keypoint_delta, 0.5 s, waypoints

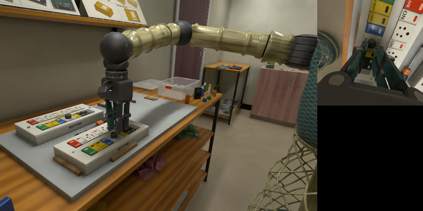R -114 265 543, 0 100 0, -83 0 56, 22. Base. Camera 1138, 2 34 94, 100 -5 0

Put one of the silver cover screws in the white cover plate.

R548500679486500487516499513 B500500500
